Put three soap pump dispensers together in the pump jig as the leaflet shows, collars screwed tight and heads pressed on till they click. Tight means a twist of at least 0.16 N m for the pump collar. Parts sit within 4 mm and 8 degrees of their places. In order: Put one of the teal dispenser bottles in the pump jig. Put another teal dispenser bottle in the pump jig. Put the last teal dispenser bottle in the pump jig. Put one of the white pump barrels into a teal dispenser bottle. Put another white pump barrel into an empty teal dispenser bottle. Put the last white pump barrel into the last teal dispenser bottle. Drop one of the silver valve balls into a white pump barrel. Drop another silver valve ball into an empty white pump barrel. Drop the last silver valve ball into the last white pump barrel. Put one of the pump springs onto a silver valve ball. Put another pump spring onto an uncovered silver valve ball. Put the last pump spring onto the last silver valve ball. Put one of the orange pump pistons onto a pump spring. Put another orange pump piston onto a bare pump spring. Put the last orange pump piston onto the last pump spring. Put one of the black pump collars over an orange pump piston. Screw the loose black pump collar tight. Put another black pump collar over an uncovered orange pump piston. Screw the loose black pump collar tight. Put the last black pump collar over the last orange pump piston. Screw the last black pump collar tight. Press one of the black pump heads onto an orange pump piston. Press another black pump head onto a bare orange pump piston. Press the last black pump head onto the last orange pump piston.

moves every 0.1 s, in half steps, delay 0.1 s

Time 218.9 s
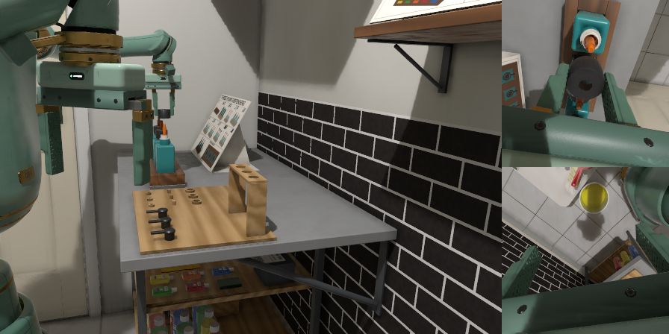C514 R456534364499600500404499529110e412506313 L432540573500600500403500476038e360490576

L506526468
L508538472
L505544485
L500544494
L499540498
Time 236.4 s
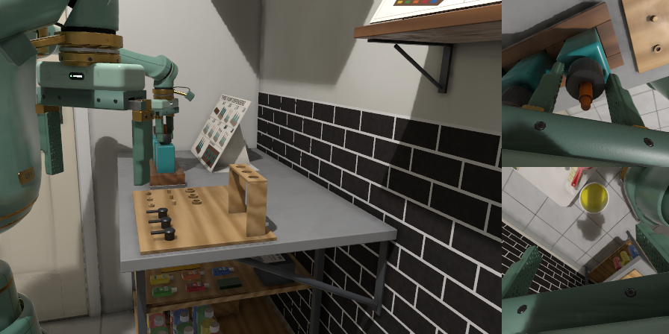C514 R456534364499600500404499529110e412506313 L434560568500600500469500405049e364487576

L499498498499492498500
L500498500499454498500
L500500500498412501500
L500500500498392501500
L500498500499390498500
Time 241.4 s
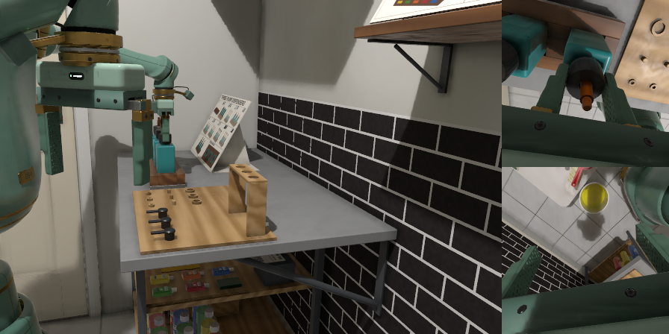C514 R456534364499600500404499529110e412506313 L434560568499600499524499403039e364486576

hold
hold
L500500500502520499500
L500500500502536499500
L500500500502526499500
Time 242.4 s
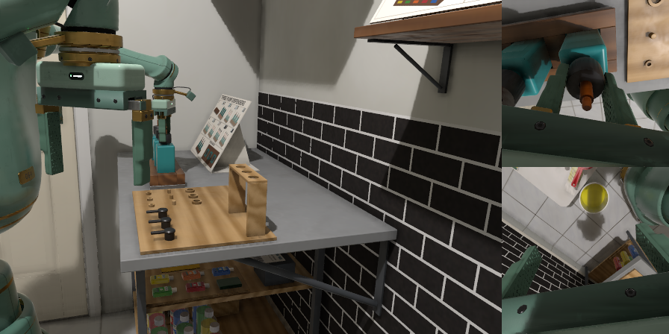C514 R456534364499600500404499529110e412506313 L434560568499600499479499402039e364485576

L501500502502520499500
hold
hold
L500500500502498499510
hold
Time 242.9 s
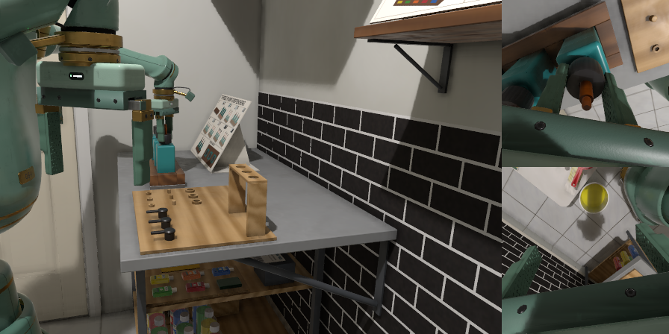C514 R456534364499600500404499529110e412506313 L434560568499600499471499404043e364485576

hold
hold
L498500501502492499500
L498500501499454498500
L500498500499412498500
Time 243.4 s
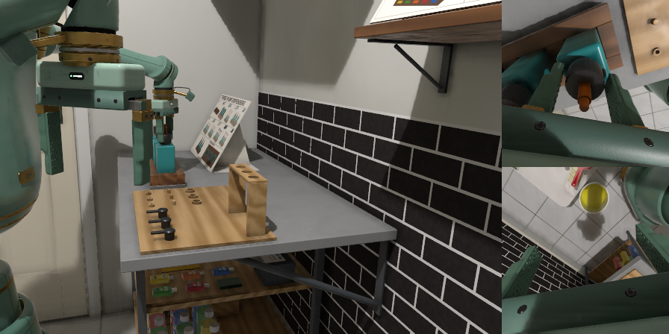C514 R456534364499600500404499529110e412506313 L434560568500600500485500401049e364485576

L500498500497392500500
L499500498498388501500
L499500498498388501500
L500500500500390500500
L500498500499390498500
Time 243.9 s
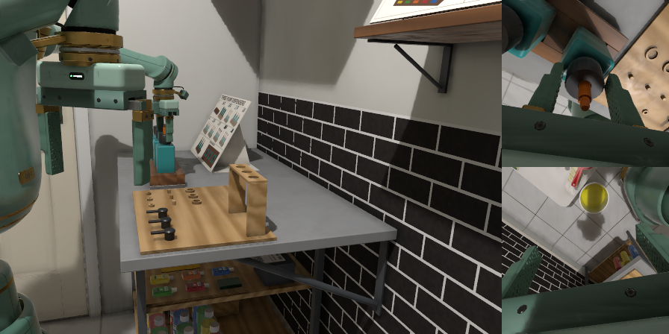C514 R456534364499600500404499529110e412506313 L434560568500600500577500436049e364485576

L500498500499388498500
Re500498500 L500500500497386500500e500506500
L500500500498394501500
L500498500500434500500
hold
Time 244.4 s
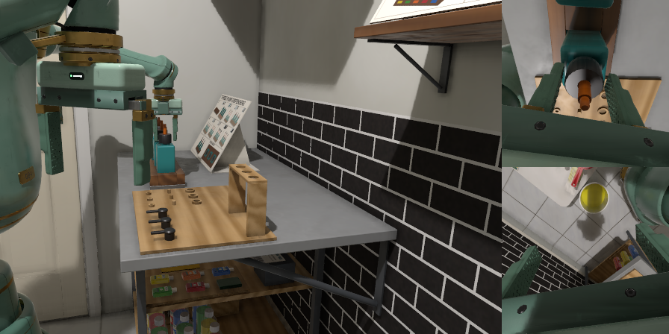C514 R456534364499600500404499529110e412506313 L434560568500600500598500522049e364485576

L499500498500496500500
L499500498498500501460
L500500500500500500460
L500498500500502500461
hold
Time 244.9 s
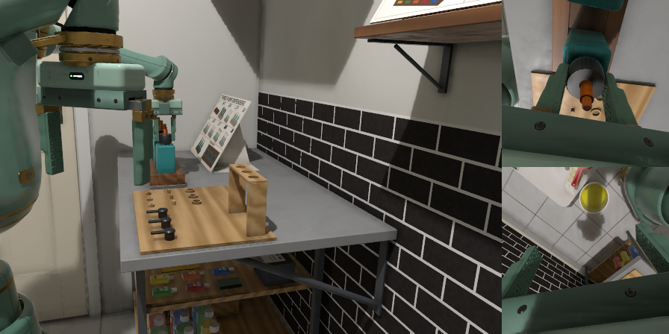C514 R456534364499600500404499529110e412506313 L434560568500600500598500522039e364485576

L498500501500506500500
L498500501502538499500
L498500501502568499500
L501500502502556499500
L503500500502524499500
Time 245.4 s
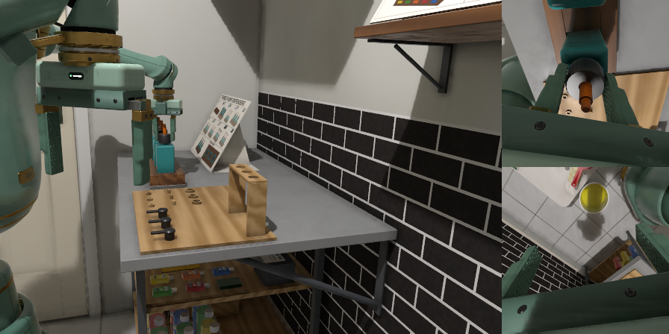C514 R456534364499600500404499529110e412506313 L433560568499600499599501489040e364485576

hold
hold
L502500499500504497510
hold
hold
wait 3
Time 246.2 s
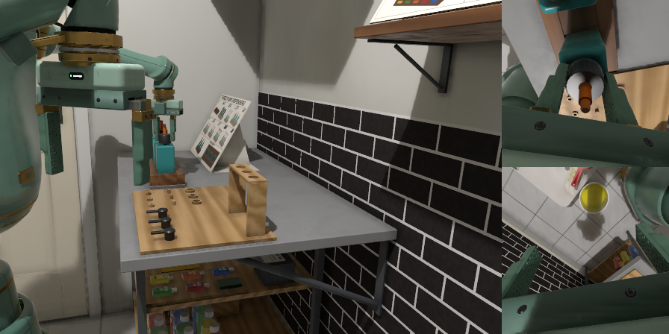C514 R456534364499600500404499529110e412506313 L434560568500600500599500488050e364485576

hold
L498498501
L498498501500492500500
L500498500500452500500
L499500498500412500500
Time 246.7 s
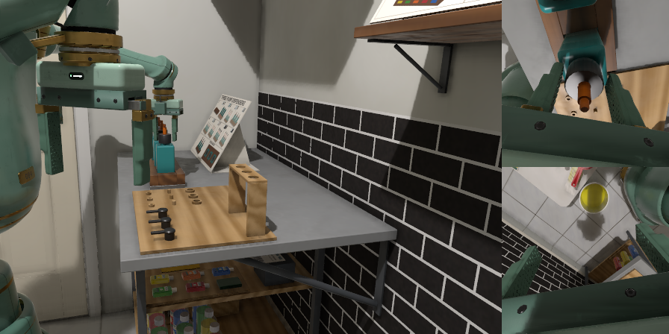C514 R456534364499600500404499529110e412506313 L434560568500600500600500502050e364485576

L499500498497392500500
L498500501497396500500
L498498501500434500500
L500498500500476500500
hold
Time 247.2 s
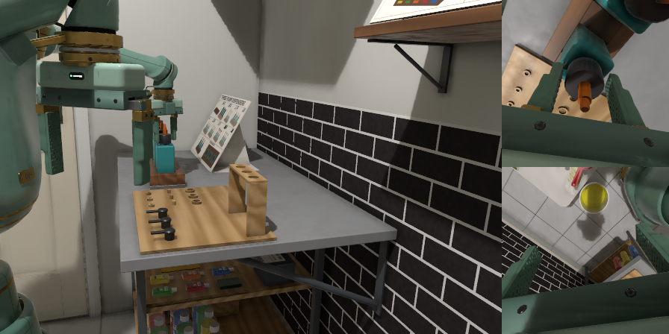C514 R456534364499600500404499529110e412506313 L434560568500600500575500566050e364485576

L500500500500500500460
L500500500500502500460
L499500498500502500460
L500500500500500500490
L500500500500502500490
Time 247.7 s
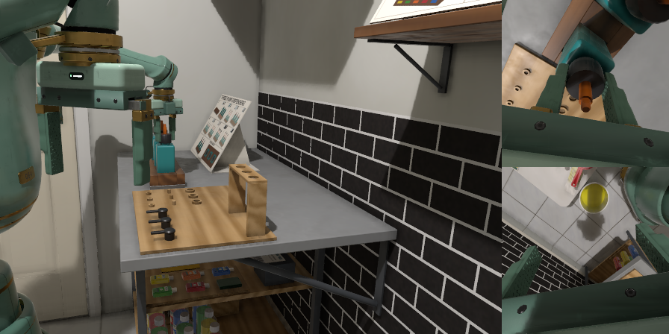C514 R456534364499600500404499529110e412506313 L434560568500600500576500565039e364485576

L500500500500518500490
L500500500500532500500
L500500500500526500500
hold
hold
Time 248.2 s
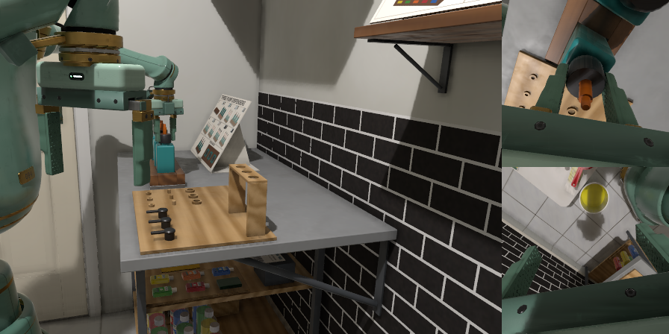C514 R456534364499600500404499529110e412506313 L434560567500600499583501555039e364485576

L500498503502506499513
hold
hold
hold
L498496501
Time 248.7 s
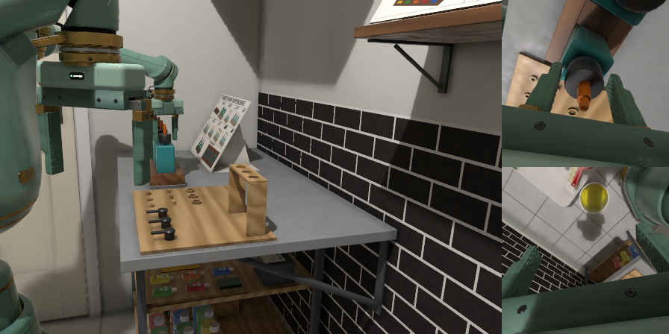C514 R456534364499600500404499529110e412506313 L434560568500600499585500553052e364485576

L498480501
L499460496500504500500
L501442483500518500500
L504442465503536500492
L511480437503550500500
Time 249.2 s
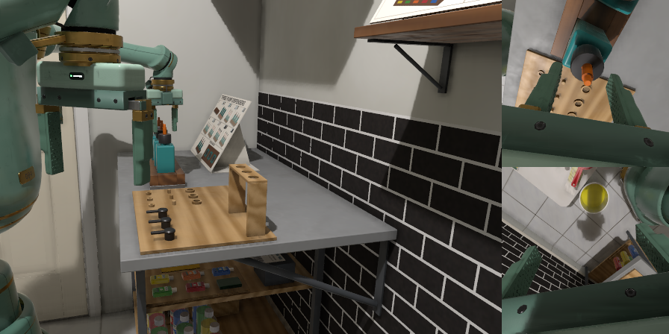C514 R456534364499600500404499529110e412506313 L435548563501600500593499536044e363484576

L516528415500556500500
L516548406498560501500
L516548403500566500500
L515546402500570500500
L515544402500570500500
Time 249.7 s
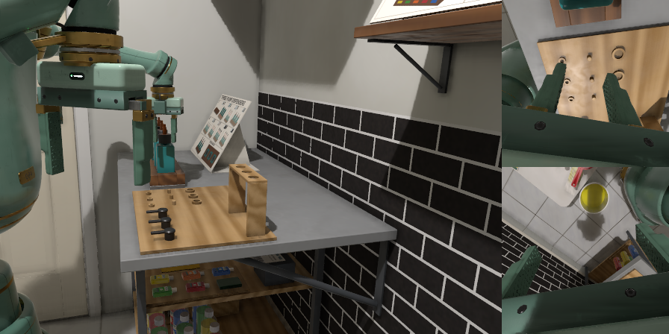C514 R456534364499600500404499529110e412506313 L439560537500600500597500477044e377490575

L517544400500570500500
L517546400500570500500e575538477
L515546402499568498500e579536468
L516544403500566497500
L516544403502564499500
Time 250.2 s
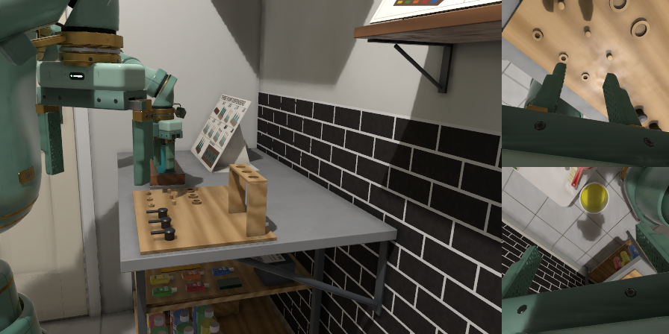C514 R456534364499600500404499529110e412506313 L443572513500600500568500427044e398501568

L516544403500558500500
L516544403499550498500
L515544407499542498500
L511534427499526498500
L508522451
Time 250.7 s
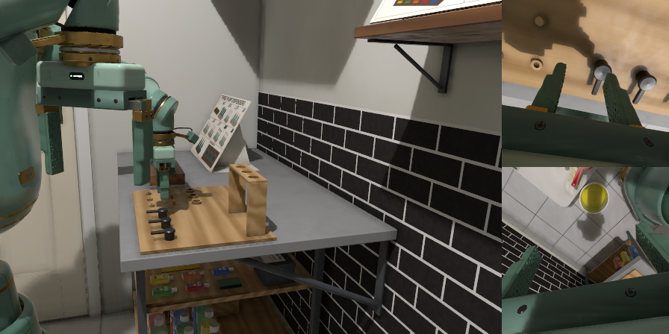C514 R456534364499600500404499529110e412506313 L447583489500600500531500405044e415513552

L503510476
hold
hold
hold
L501524502
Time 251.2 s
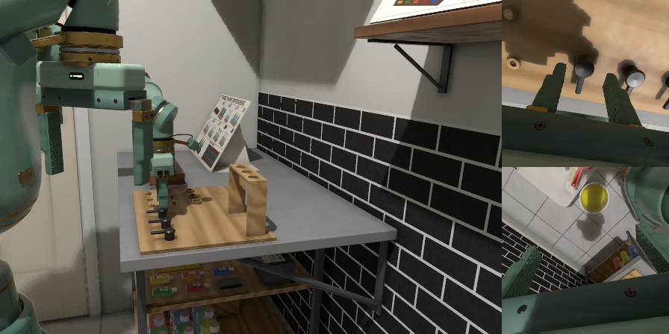C514 R456534364499600500404499529110e412506313 L448585486500600500531500405044e417514550

L500548503
L498542501
L498522501500500500500
hold
hold
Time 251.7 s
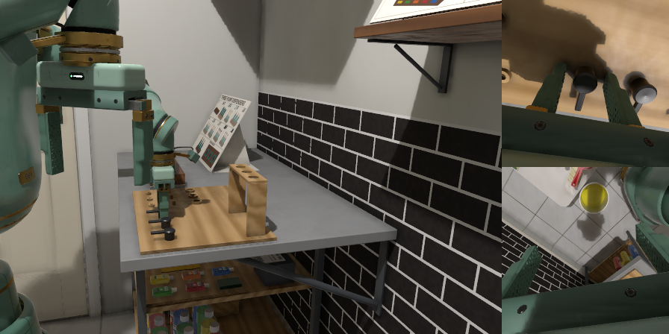C514 R456534364499600500404499529110e412506313 L448593486500600500531500405044e416518549

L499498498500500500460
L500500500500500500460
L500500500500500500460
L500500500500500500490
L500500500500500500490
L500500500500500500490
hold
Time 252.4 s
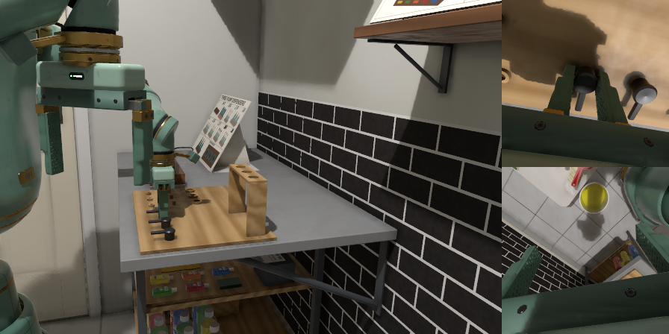C514 R456534364499600500404499529110e412506313 L448593486500600500531500405025e416518549

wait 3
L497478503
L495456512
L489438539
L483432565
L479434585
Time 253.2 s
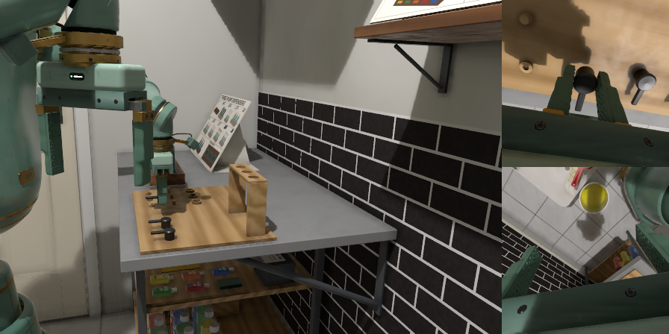C514 R456534364499600500404499529110e412506313 L445579496501600500531499405026e412511557

L475442596
L473444600
L475446599
L476446598
L476446600
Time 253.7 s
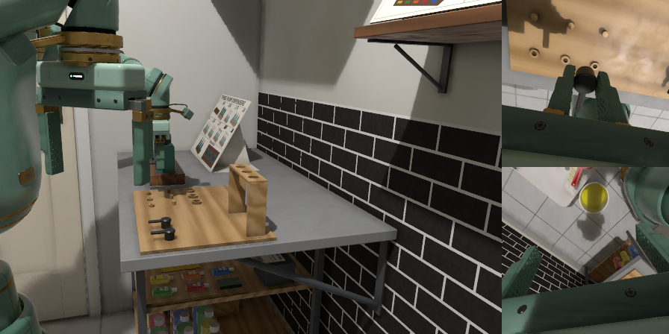C514 R456534364499600500404499529110e412506313 L439566520500600499531499405025e390497572

L475446599
L473446600
L476446600503500500500
L476446600
L473450600
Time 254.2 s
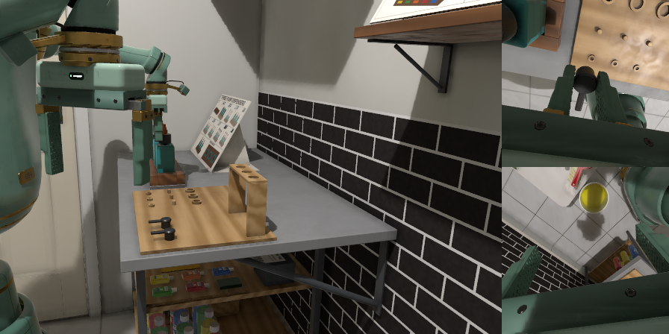C514 R456534364499600500404499529110e412506313 L432550549500600500531500405025e367485576

L472456602
L473464606
L474470607
L473478609e464494495
L471486610e472500495
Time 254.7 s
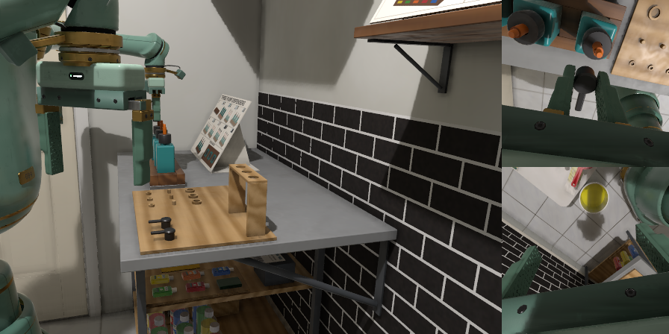C514 R456534364499600500404499529110e412506313 L425542577500600499531499405025e353480575

L471494610e485500498
L471498610e490500498
L473500612e500504500
L474500607
L480500584
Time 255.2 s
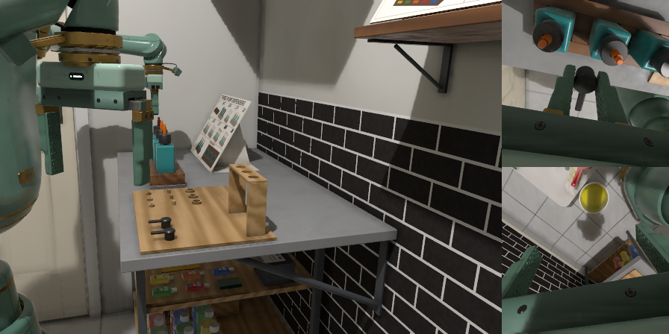C514 R456534364499600500404499529110e412506313 L418541606500600498531498405025e352481575

L485500559
L492500531
hold
hold
hold
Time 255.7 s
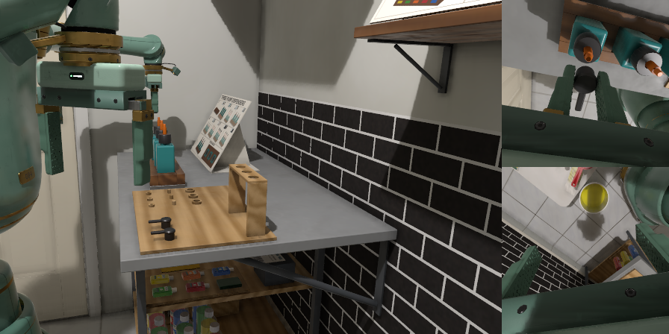C514 R456534364499600500404499529110e412506313 L416541612500600500531500405025e354482575

L510504502
L518510503
L518512503
L510510502
L504508502
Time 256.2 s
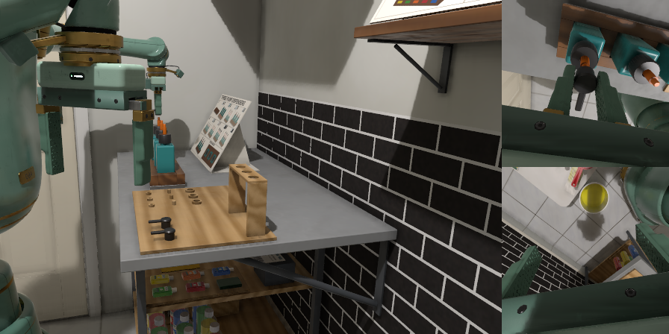C514 R456534364499600500404499529110e412506313 L419544613500600499531500405025e357483576

L500508500
L500512500
L500516500
L500520500
L500522500
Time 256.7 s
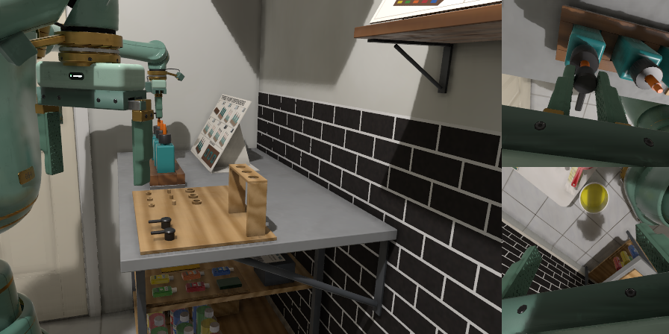C514 R455534364499600500404499529110e412506313 L420547613500600500531500405025e358483576

L500522500500500500500
L500524500
hold
hold
hold
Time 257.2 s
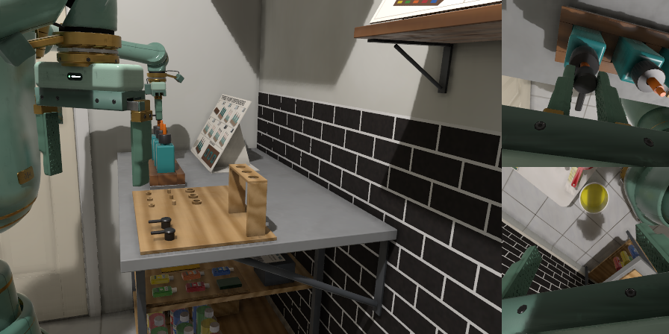C514 R455534363499600500404499529110e412506313 L420548613501600500531500405025e358483576

L501508502
L500500500498500501519
L500500500
hold
hold
L500494500
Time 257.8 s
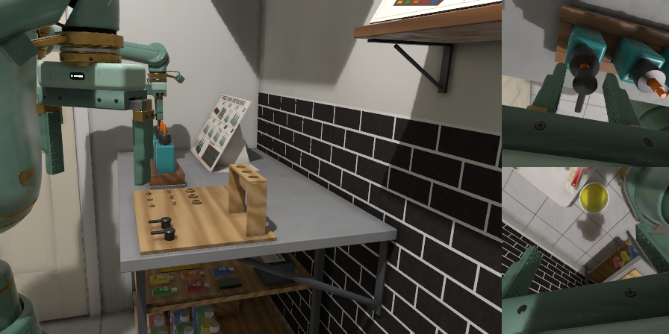C514 R456534364499600500404499529110e412506313 L420548613500600500531500405044e358483576

L500478500
L500460497
L503446476
L509448450
L518482423
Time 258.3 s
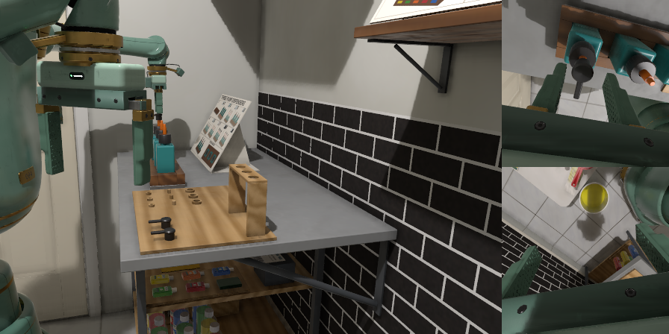C514 R456534364499600500404499529110e412506313 L420539609500600500531500405044e355481575

L522516407
L524524397e494504500
L526514390
L525508388
L525508388
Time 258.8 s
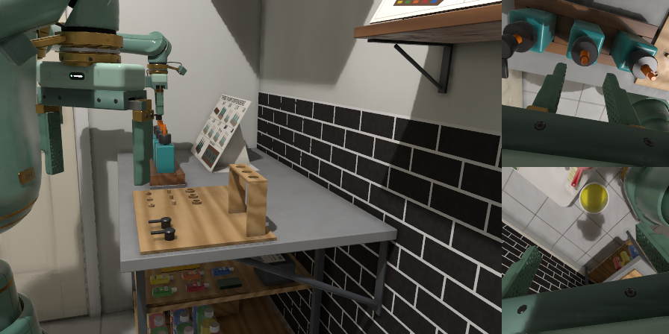C514 R456534364499600500404499529110e412506313 L427541581500600501531501405044e355481575

L525510388
L526514390
L525522388
L524528391
L523534395
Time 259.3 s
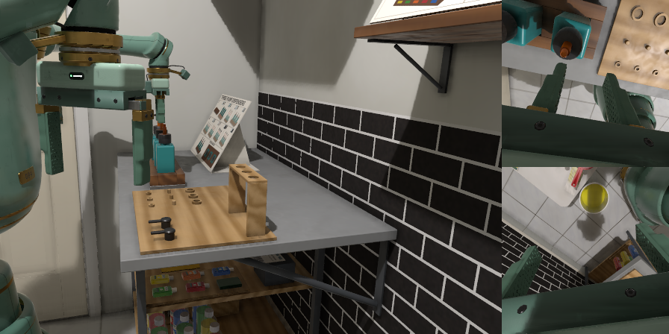C514 R456534364499600500404499529110e412506313 L433545554500600501531501405044e366485576

L522540398
L522544398497500500500
L524546400e582530484
L524546402
L524546402
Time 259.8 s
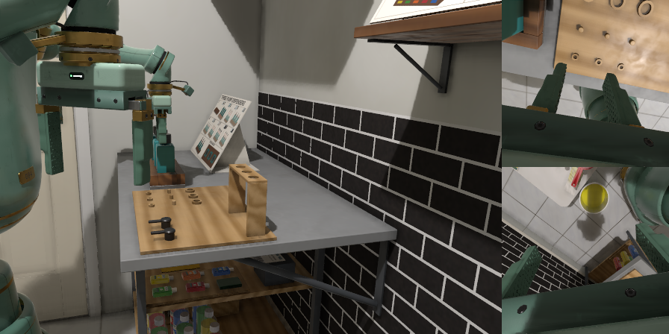C514 R456534364499600500404499529110e412506313 L440557527500600500532500405044e387493573

L521548399
L522548401
L521546402
L521546402
L522548401
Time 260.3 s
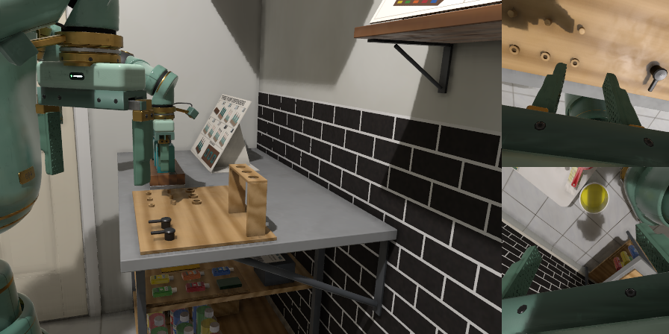C514 R456534364499600500404499529110e412506313 L446570500500600500531501405044e410505560

L522548401
L524546402
L523544408
L516536427
L512524450
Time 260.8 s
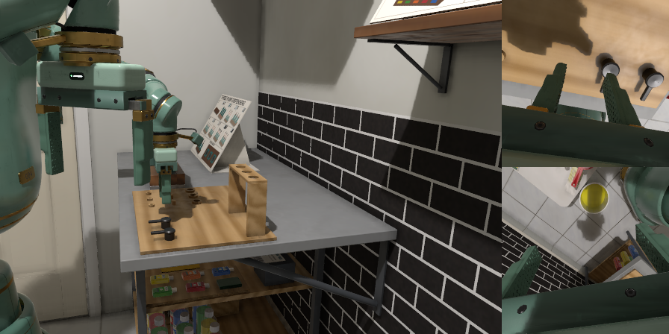C514 R456534364499600500404499529110e412506313 L452583473500600501531501405044e425516539

L506512476
L502504493
hold
hold
L498526501
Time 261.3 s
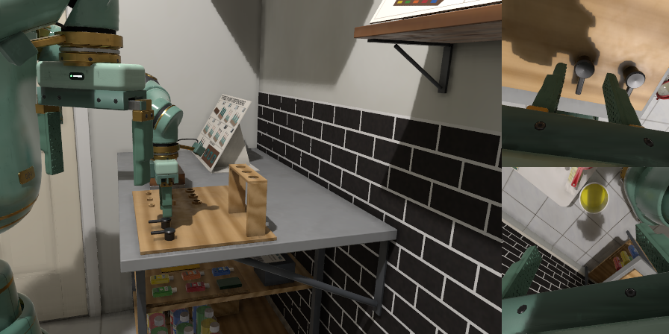C514 R456534364499600500404499529110e412506313 L453585470500600500531500405044e426517536

L498548501
L500542500
L500522500
hold
L498502501
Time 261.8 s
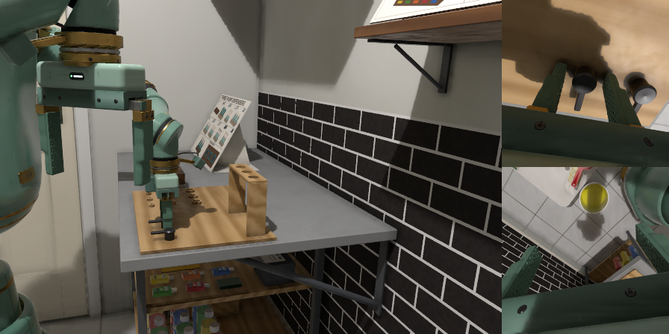C514 R456534364499600500404499529110e412506313 L453593470500600500531500405044e425522535

L500500500
L500500500500500500460
L500498500500500500460
L500498500500500500460
hold
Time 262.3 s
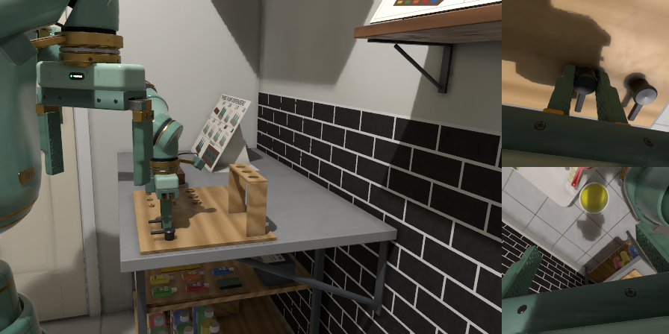C514 R456534364499600500404499529110e412506313 L453593470500600500531500405025e425522535

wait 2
L497480503
L495460512
L490446538
L483442565
L479444585
